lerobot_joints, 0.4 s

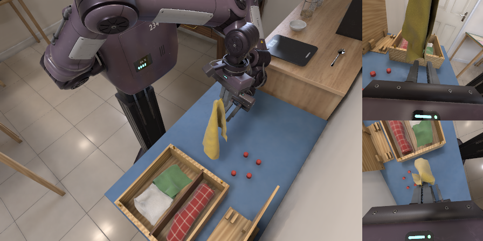R joints 136 -13 -114 91 -67 48 -72, 379 76 366, -4 -21 -98, -99 16 0, 2. L joints 32 79 -75 112 -18 42 -138, 343 145 190, 5 -96 -29, -98 -9 15, 18. Torso joints 820. Base. Camera 651 -292 901, -48 34 -80, 69 72 -10
{"right_j1.pos": 135.7, "right_j2.pos": -13.3, "right_j3.pos": -114.4, "right_j4.pos": 91.4, "right_j5.pos": -66.8, "right_j6.pos": 48.1, "right_j7.pos": -71.5, "right_grip.pos": 2, "left_j1.pos": 31.7, "left_j2.pos": 79.1, "left_j3.pos": -75.1, "left_j4.pos": 111.8, "left_j5.pos": -17.8, "left_j6.pos": 42.2, "left_j7.pos": -138.3, "left_grip.pos": 16, "t1.pos": 820.4, "forward.pos": 0.0, "left.pos": 0.0, "turn_left.pos": 0.0}

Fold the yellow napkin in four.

{"right_j1.pos": 135.7, "right_j2.pos": -13.4, "right_j3.pos": -114.4, "right_j4.pos": 91.4, "right_j5.pos": -66.8, "right_j6.pos": 48.1, "right_j7.pos": -71.6, "right_grip.pos": 0, "left_j1.pos": 31.1, "left_j2.pos": 73.6, "left_j3.pos": -75.3, "left_j4.pos": 111.9, "left_j5.pos": -17.7, "left_j6.pos": 36.6, "left_j7.pos": -137.1, "left_grip.pos": 16, "t1.pos": 820.4, "forward.pos": 0.0, "left.pos": 0.0, "turn_left.pos": 0.0}
